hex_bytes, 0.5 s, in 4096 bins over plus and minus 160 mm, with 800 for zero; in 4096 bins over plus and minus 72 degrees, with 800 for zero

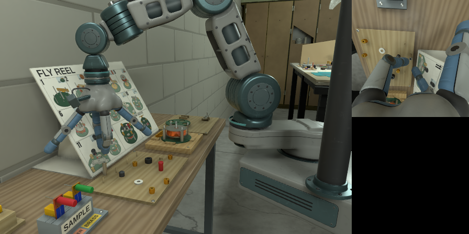R -187 235 628, 1 100 0, -48 0 88, 16, tips 0 -18 158, 124 0 138, 0 18 158, -124 0 138. Base. Camera 317, 0 25 97, 100 1 0

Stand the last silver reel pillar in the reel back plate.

8127F282B7FE800807E3F8007E9800800800800800816802800800800800800800
